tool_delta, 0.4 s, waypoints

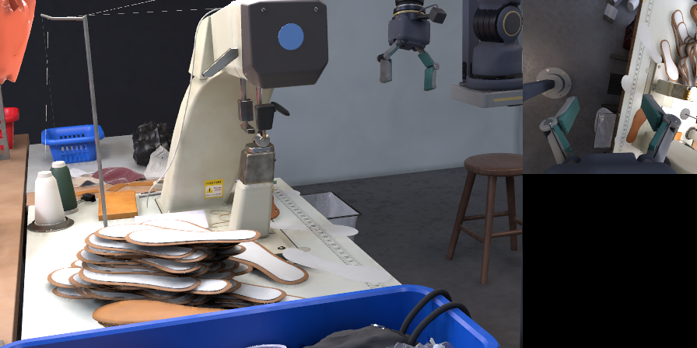R 276 264 1709, -9 92 -37, -87 -26 -43, 96. Camera 1297, -1 24 97, 100 5 0

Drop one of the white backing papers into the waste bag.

R505516512498505503460
